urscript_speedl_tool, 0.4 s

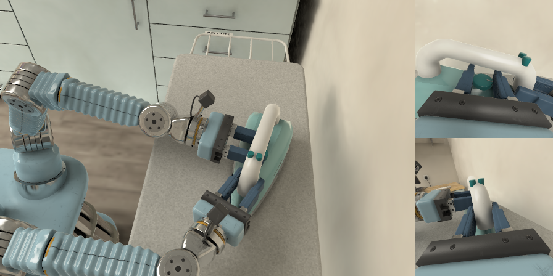R 95 609 385, 57 -1 82, 82 -6 -57, 35. L 125 603 456, 95 8 -29, -29 0 -96, 40. Camera 1574, 2 78 63, 100 -2 0

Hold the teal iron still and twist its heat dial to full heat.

speedl(in_tool([-0.001, 0.000, 0.001, 0.00, 0.00, 0.00]), a=5) # right
rq_move(171) # right
speedl(in_tool([0.005, 0.004, 0.000, -0.66, 0.00, 0.07]), a=5) # left
rq_move(152) # left
